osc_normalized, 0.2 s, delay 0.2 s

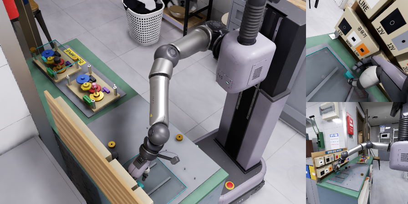R 605 156 55, 0 0 -100, 99 16 0, 23, tips 13 22 104, 20 57 105, 5 58 105, -9 34 55. Base. Camera 845 648 1054, -35 -58 -74, -85 52 0

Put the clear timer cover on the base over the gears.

[0.004, -0.001, -0.080, 0.000, 0.000, 0.000, 0.46, -0.001, 0.009, 0.000, 0.000, -0.017, 0.003, 0.000, -0.008, 0.000, 0.000, 0.000, 0.000, 0.000, 0.000, 0.000]
